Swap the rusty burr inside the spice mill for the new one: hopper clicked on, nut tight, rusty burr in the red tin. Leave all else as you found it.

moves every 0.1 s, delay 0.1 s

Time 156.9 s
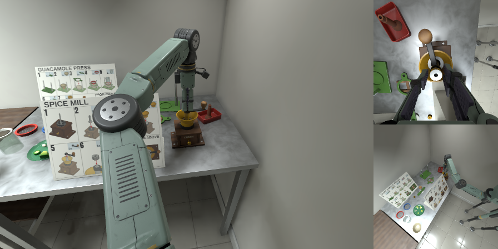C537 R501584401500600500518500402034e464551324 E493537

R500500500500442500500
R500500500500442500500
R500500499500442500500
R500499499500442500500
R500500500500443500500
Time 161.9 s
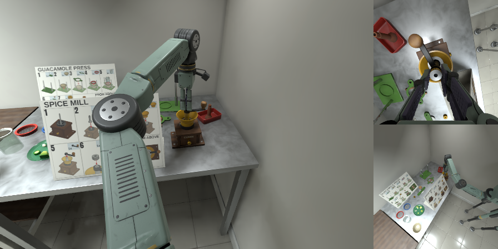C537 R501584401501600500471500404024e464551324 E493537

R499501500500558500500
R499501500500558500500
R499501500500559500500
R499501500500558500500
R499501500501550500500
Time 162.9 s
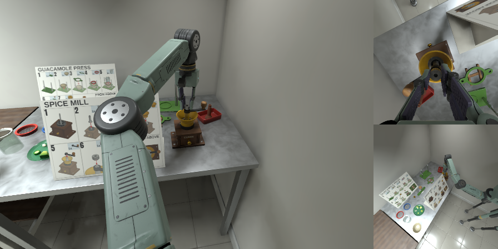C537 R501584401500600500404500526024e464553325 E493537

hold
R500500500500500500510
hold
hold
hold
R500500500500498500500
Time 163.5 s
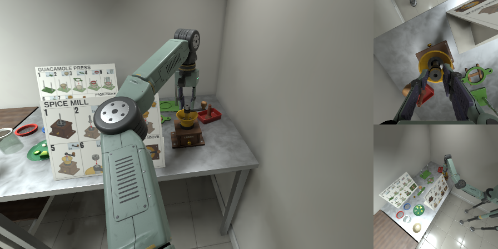C537 R501584401500600500404500527034e464553325 E493537

R500500500500482500500
R500500500500462500500
R500500500500449500500
R500500501500444500500
R500500501500441500500e501501501
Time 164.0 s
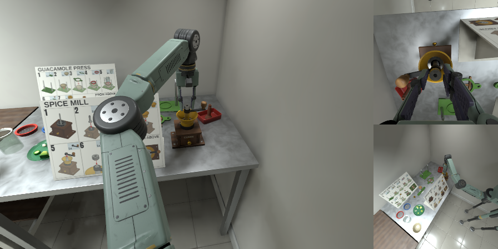C537 R501584401500600500402500482034e464553324 E493537

R500500500500441500500
R500500500500442500500
R500500500500443500500
R500500500500442500500
R500500500500441500500
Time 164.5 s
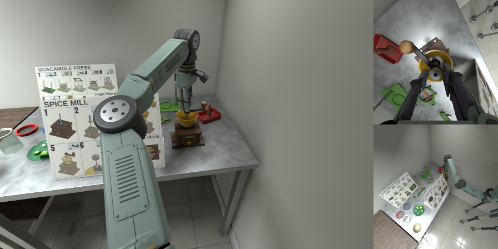C537 R501584401500600500466500406034e464552324 E493537

R500500500500441500500
R500500500500442500500
R499500500500442500500
R499500500500441500500
R500500500500441500500
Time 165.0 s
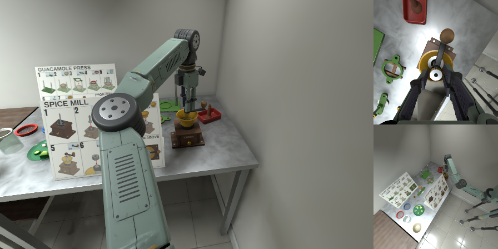C537 R501584401500600500564500423034e464550323 E493537

R500500500500442500500
R500500500500443500500
R500500499500442500500
R500500499500442500500
R500500500500442500500
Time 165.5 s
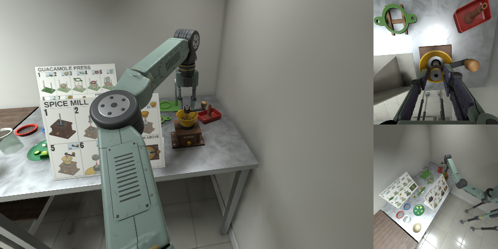C537 R501584401500600500599500517034e464548323 E493537

R500500500500441500500
R500499500500442500500
R500500500500442500500
R501500500500442500500
R501500500500443500500
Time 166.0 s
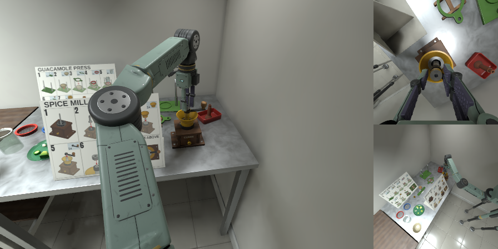C537 R501584401500600500534500594034e464545322 E493537

R500499500500443500500
R500500500500449500500
R500500500500459499500
R500500500500475500500
R500500500500490500500
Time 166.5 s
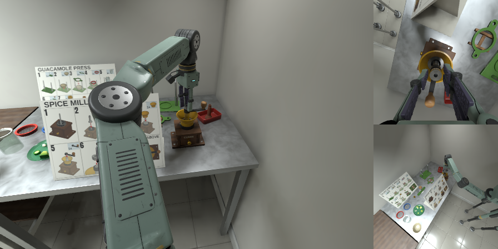C537 R501584401500600500445500584034e465543321 E493537

hold
R500500500500500500480
hold
hold
hold
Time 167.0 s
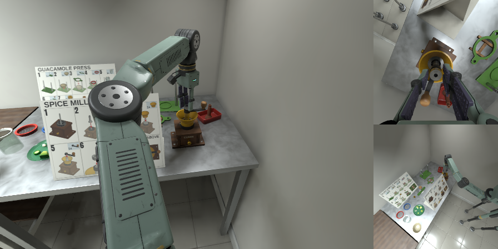C537 R501584401500600500438500578029e465542321 E493537

hold
hold
R500500500500502500500
R500500500500518500500
R500501500500538500500
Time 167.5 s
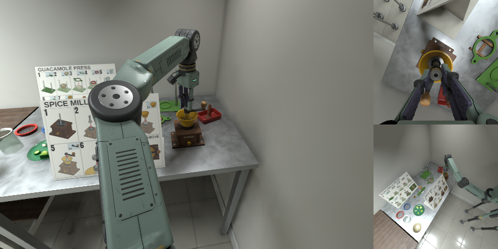C537 R501584401500600500438500579024e465542321 E493537

R500501500500552500500
R500501500500556500500
R500501500500558500500
R500501500500558500500
R499501500500558500500
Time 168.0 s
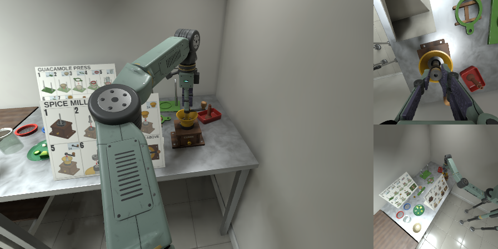C537 R501584401500600500520500598024e464545321 E493537

R500501500500557500500
R500501500500558500500
R500501500500559500500
R499501500500558500500
R499501500500558500500
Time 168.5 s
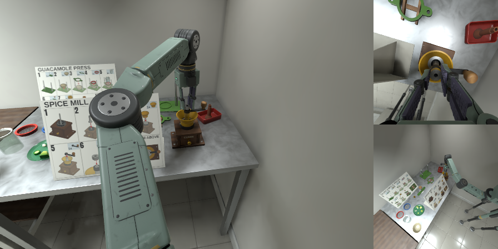C537 R501584401500600500595500532024e464548322 E493537

R499501500500558500500
R500501500500559500500
R500501500500559500500
R499501500500557500500
R499501500500558500500
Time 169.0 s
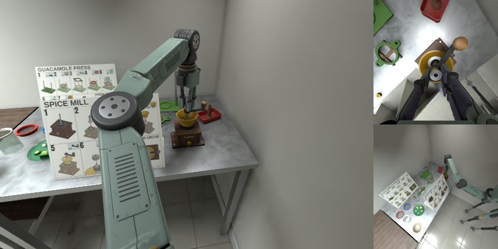C537 R501584401500600500575500434024e464550323 E493537

R499501500500558500500
R499501500500558500500
R499501500500558500500
R499501500500558500500
R499501500500559500500
